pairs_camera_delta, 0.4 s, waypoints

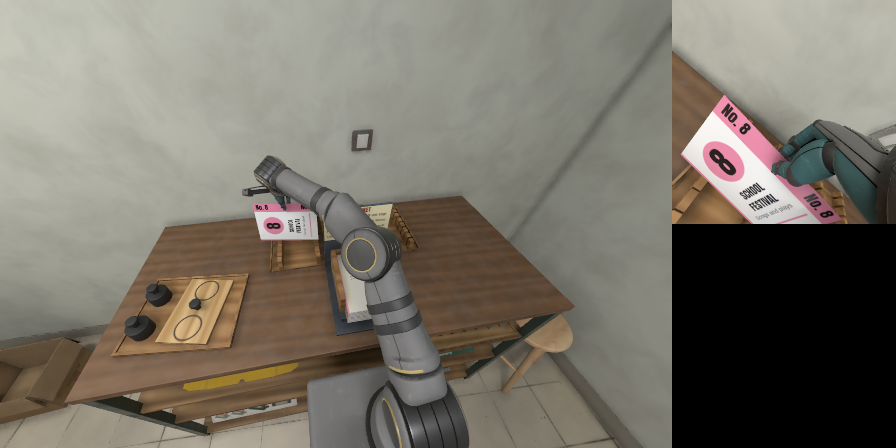R -171 -56 743, 0 74 67, -2 -67 74, 0, tips 12 37 103, 17 44 105, 2 44 104. Base. Camera 695, 0 -74 -67

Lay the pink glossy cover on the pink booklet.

position x=+26 y=+50 z=-72 rotation rx=-17.7 ry=+11.9 rz=+14.3 thumb thumb_x=+7 thumb_y=+34 thumb_z=-23 index index_x=-1 index_y=-24 index_z=-15 middle middle_x=+2 middle_y=-13 middle_z=-8 | base forward=+0 left=+0 turn_left=+0.0
